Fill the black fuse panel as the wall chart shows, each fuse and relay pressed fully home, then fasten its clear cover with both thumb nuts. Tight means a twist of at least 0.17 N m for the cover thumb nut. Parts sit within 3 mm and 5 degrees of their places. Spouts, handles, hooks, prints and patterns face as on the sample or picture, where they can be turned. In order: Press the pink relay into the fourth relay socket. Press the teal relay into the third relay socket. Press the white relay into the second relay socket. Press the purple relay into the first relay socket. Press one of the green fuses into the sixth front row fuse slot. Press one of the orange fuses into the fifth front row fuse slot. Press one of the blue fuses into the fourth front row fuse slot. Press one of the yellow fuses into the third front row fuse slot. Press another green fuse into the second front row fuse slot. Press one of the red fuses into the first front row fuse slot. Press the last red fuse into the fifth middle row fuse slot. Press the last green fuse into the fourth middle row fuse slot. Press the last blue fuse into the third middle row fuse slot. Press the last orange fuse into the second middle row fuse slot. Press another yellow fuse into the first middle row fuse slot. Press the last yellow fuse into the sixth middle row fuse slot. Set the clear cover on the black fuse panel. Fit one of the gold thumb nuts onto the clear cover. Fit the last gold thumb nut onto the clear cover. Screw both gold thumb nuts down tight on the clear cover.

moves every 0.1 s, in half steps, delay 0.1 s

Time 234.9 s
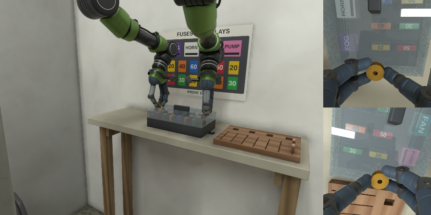C513 R545545442503600506536494593013t500485644i512515645m488517646e521455380 L500546472505600504431507428013t500515643i512485646m488486646e452455427

R498496498500622502500 L496496499502620502500
R498496498502622502500i500487495 L496496501502620502500
R500496498502622502500 L496496501502620500500
R500496498502622502500t500516493m500484494 L498494502502620500500
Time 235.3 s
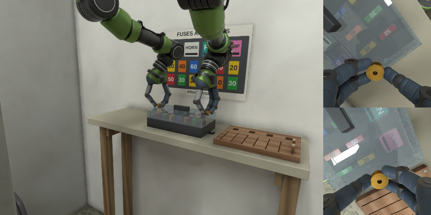C513 R545545442506600502588494546013t500485644i512515645m488516646e523458376 L500546473506600500401506491013t500515643i512484646m488486646e453457422

R500496498502620502500 L498494502502620500500
R500496498502620500500 L498496502502620502500t500482492i500518492
R500496498502622500500 L500496502502618500500
R500496500504622501500 L500496502502618500500
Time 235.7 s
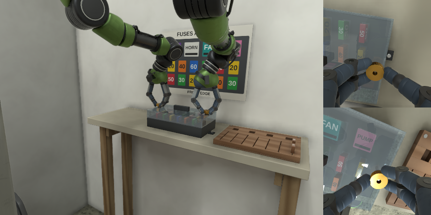C513 R546545443506600498597493478013t500484644i512514645m488516646e522465366 L500546473505600496419506558013t500515643i512484646m488486646e447465414

R500496500504622501500t500516493i500489496m500486494 L500496502502618498500
R500498500504622501500 L502496502502620498500
R500498500502622500500 L502496502502620498500
R502498500502616498500 L502496500502616498500
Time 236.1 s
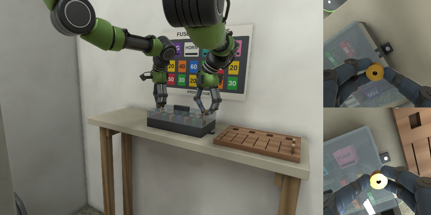C513 R546545443503600494559493419013t500484644i512513645m488516646e517471357 L501546473501600494476507597013t500515643i512484646m488485646e439471407

R502498498502608498500 L502496500502608498500
R500498498502594498500i500490496 L502496500500592498500t500483493i500517493
R500498498502576498500 L500496500500576498500
R500498498500554498500 L500496500500554498500
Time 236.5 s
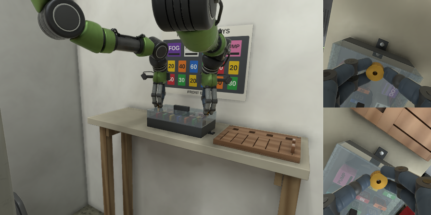C513 R546545443500600493502493400013t500484644i512513645m488516646e512474351 L501546473497600494536506593013t500515643i512484646m488485646e432474404

R500498498500536500500 L500498500500534498500
R498498498 L498498500498518498500
hold
hold
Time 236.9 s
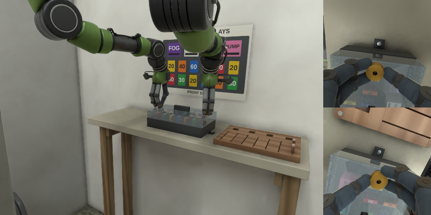C513 R547545443498600493481493402013t500484644i512513645m488516646e511474351 L501546473496600495554506584013t500515644i512485646m488485646e431474403

Lt500484493m500516493
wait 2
Rt500508497i500495498m500492497 L498496500t500492497i500508497m500509497
R498496498t500499500i500499500m500499500 Lt500499500i500501500m500501500
Rt500498500i500501500m500501500 Lt500501500i500499500m500499500
R498496498500498500500t500498500i500503500m500503500 L498496500498496500500t500503500i500498500m500498500
R498494500500488498500t500497500i500504500m500504500 L498494500500486500500t500503499i500497499m500498499
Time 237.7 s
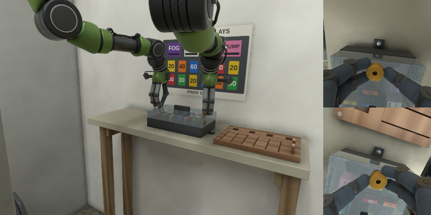C513 R547545443498600493481493402017t500482644i512515646m488517647e511474350 L501545473496600495555506583018t500517644i512482646m488482647e430474403

R498492502502472498500t500497500i500504500m500504500 L498492500500470498500t500503499m500498499
R496488501502450498500 L498486500500448498500t500501500i500498500
R496484501502428500500t500498500i500504500m500502500 L498484500500426498500
R494484499502402500500t500498501 L498484500502402498500
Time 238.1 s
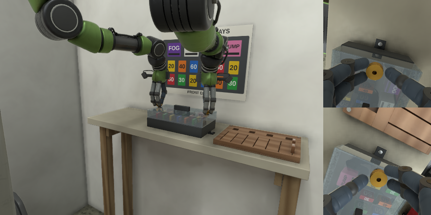C513 R546544443500600494500494400024t500478644i512519646m488521647e511474350 L501544474498600494537506593023t500520643i512480646m488479646e431474403

R496486499502384502500i500503501m500501500 L496488499502384500500i500499500m500498500
R494490497502370502500i500502501m500501500 L496490499502370500500t500502501i500498500
R496494497502364502500t500499500 L494496499500364500500t500503501
R495496495502360500500i500501500 L494498497500360500500t500504501
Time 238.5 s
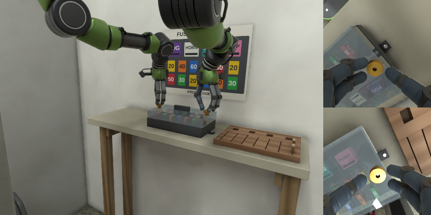C513 R546542443503600495555494417028t500477645i512522647m488522647e515472354 L500542474502600495480506598024t500520644i512479646m488478646e436472406

R497498495500360500500 L495498495500360500500
R497498493500360500500 L495496493500360502500t500502501i500499501
R497496493500360502500 L495496493500360502500
R497496491498360502500 L495496493498360502500m500499500
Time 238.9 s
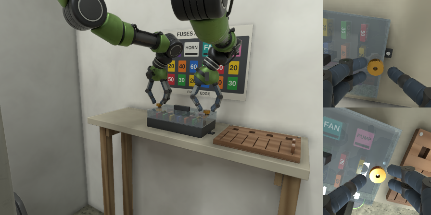C513 R546542442506600500600494494030t500476645i512523647m488523647e521466364 L500542473506600498410506543029t500524645i512477646m488478646e446466413

R499496494498360502500 L497498493498360500500
R499498494498360500500 L497498493498360500500
R501496494500360500500 L499498494500360500500
R501496494500360500500 L499496494500362500500
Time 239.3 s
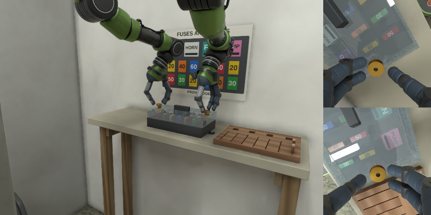C513 R546542442505600504578494562030t500476645i512523647m488523647e523459375 L500542472506600502404506472030t500524646i512477647m488477646e452458421

R501496494498360500500 L499496494498362500500
R501496496498360500500 L501496494498360500500
R503496496498360500500 L503496494498360500500
R505498497498360500500 L503496496498360500500
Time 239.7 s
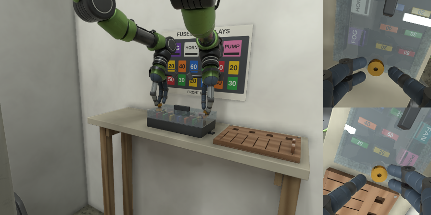C513 R546542441499600506497494600030t500476645i512523647m488523647e519458378 L501542472502600506465506406030t500524646i512477647m488477646e449457425

R503498496498360498500 L503496496498360498500
R502498498500360498500 L502498498498360498500
R502498500500362498500 L502498498498360498500
R504498501500362498500 L502498498498360498500
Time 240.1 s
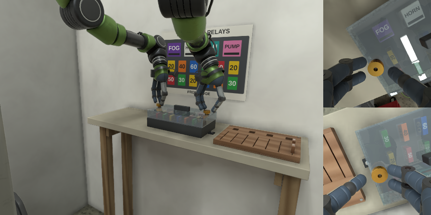C513 R547542442496600504431494572030t500476645i512523647m488523647e513464371 L501542472498600506536506407030t500524646i512477647m488477646e441464421

R502498502500360498500 L504498501498360498500
R500498502500358498500 L504498501500360498500
R500498502500358498500 L502498502500360498500
R498500502502370500500 L500500502500370500500
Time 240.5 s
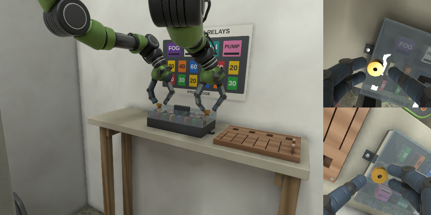C513 R547542442494600499401494487030t500476645i512523647m488523647e510471360 L502542473494600501596506474030t500524646i512477647m488477646e433471413

R498504502502386500500 L500504502500384500500
R498510500502406500500 L500510502502406500500
R498514500500424500500 L498514500502424500500
R498512500500446500500 L498512500502446500500
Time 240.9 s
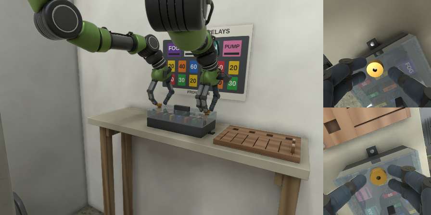C513 R547543443495600495430493429030t500476645i512523647m488523647e509474352 L502543473494600497592506539030t500524646i512477647m488477646e429474406

R498510498500466500500 L496510497500464500500
R498506498500482500500
R499502496
hold
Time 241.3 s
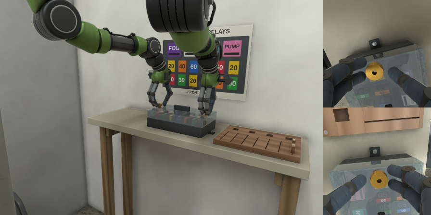C513 R547545443497600494446493416030t500476645i512523647m488523647e510474351 L501545473495600496582506557030t500524646i512477647m488477646e429474404

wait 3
Rt500500501
Rt500504500i500495500m500495500 Lt500495500i500506500m500504500
R498500500 L498502498
Rt500505500i500495500m500495500 Lt500495500i500506500m500504501
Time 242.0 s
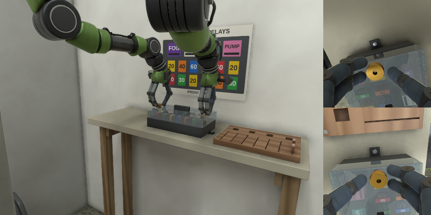C513 R547545443497600494446493416026t500478645i512521647m488521647e510474351 L501545473495600496582506557026t500522646i512479647m488478646e429474404

Rt500505500i500495500m500495500 Lt500495500i500505500m500504500
Rt500504500m500499500 Li500501500m500505500
Rt500505498i500496498m500495498 Lt500498499i500503499m500502499
R500500500500506500500t500512495i500491496m500489496 L500502498500506500500t500492496i500508496m500506497
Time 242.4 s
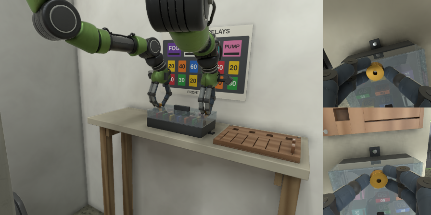C513 R547545443497600494446493416018t500482646i512516647m488518647e510474351 L501545473495600497582506557018t500518646i512483647m488482647e429474404

R502500500502518500500t500514494i500490496m500488496 L502500498500518500500t500486494i500513495m500511496
R502498500502538500500t500510495i500492497m500490496 L502500498500538500500t500484493i500514494m500512495
R502498498502560498500t500510496i500492497m500489496 L503498496500560498500t500482491i500517493m500515494
R502496498500582498500t500510496i500491497 L503496496500582498500t500481491m500515494
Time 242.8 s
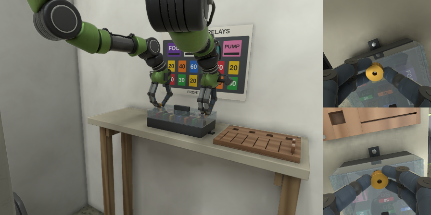C513 R547545443495600495435493424014t500484644i512515646m488517646e509474351 L501545473494600497589506546014t500515644i512484646m488484646e429474405

R502496498500604498500t500513495i500489496m500486495 L503496494500602498500i500518493m500516494
R503496496500616498500t500516493i500487495m500484494 L501496494500616498500t500481491
R503496496500620498500t500518492i500485494m500482493 L501496494500620498500
R501496496500620498500 L499496494500620498500
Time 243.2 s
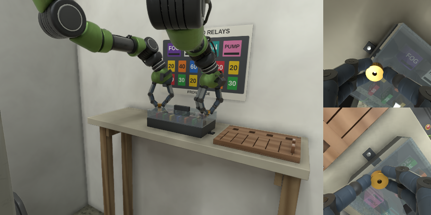C513 R547545442494600498404494474014t500485644i512515646m488517646e509472356 L502545473494600501599506488014t500515644i512485646m488484646e431472409

R501496494500620498500t500517492 L497496493500620500500
R501496494500620500500 L497496493500620500500
R499496494498620500500 L495496493500620500500
R499496496498620500500 L495496493500620500500
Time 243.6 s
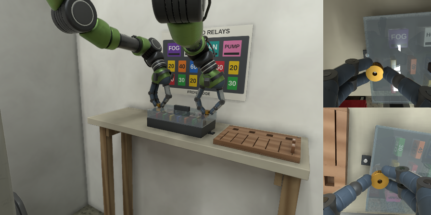C513 R547545442494600503410493543013t500485643i512515646m488517646e511468365 L501545472496600505567506426013t500515644i512485646m488484646e437468417

R499496496498620500500 L495496495500618500500t500482492i500516494
R499496496500620500500 L494496497500618502500
R499496496500620500500t500516493i500486494 L494496497500618502500
R498496498500622502500 L494498499500620502500
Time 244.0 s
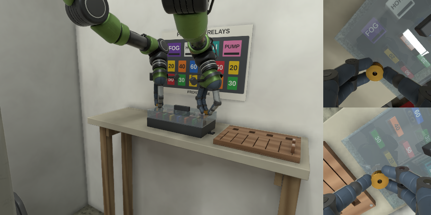C513 R546546442498600506459493591013t500485644i512515646m488517646e515461375 L501545472501600507503507400013t500515644i512485646m488484646e444461424

R498496498498622502500 L494498499500620502500
R498496498500622502500 L494498501500620502500t500483493i500515494m500514495
R498496498500620502500 L494498501500618500500
R498496498500620502500 L493498503502618500500
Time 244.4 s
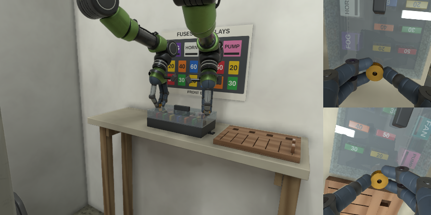C513 R546545442503600506529493596013t500485644i512514645m488516646e520455380 L500545472504600505437506423014t500515644i512485646m488484646e452455427

R498496498500620502500 L495498503502620500500
R498496498500622502500 L495498503502620500500
R498496498502622502500 L497498504502620500500
R498496498502622502500 L497496504502620500500
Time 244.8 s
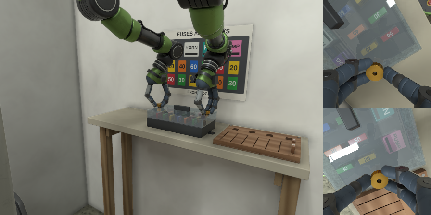C513 R545545442506600503584493554013t500485644i512514645m488516646e523457377 L500545472507600500402506482014t500515644i512485646m488484646e453457423

R498496500502620502500 L499496504504620501500t500484494
R498496500502620502500 L499496504504620501500
R500496500502620502500 L501496504504620499500t500485494i500515494m500513495
R500498500502620502500t500516493i500488495m500484493 L501498504502620498500i500514494
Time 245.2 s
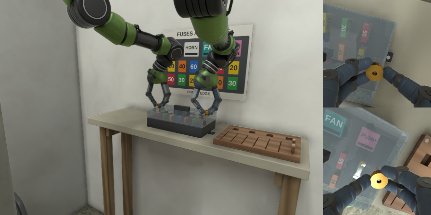C513 R545545443506600499599493487013t500484644i512514645m488516646e522464368 L500545473505600496414506550014t500515644i512485646m488484646e448463415

R500498500502620500500 L501498504502620498500t500486494
R500498500502622500500 L503498505502620498500m500512495
R500498500502622500500 L504498503502620498500t500487495i500513495
R500498500502620500500 L504498503502618498500
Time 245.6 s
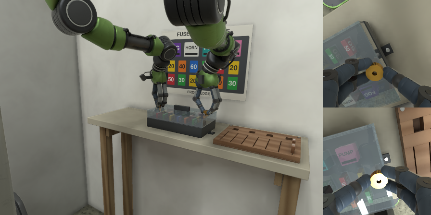C513 R546545443504600495573493432013t500484644i512514645m488516646e518470358 L500545473502600494459507591014t500515644i512485646m488484646e440470408

R500498500502614498500 L506498501502612498500
R500498500502600498500 L510498500501600496500t500486494i500510496m500517494
R500498500502584498500 L515498496499586496500t500484493i500506498m500517495
R500498498502564500500 L517498493499566496500
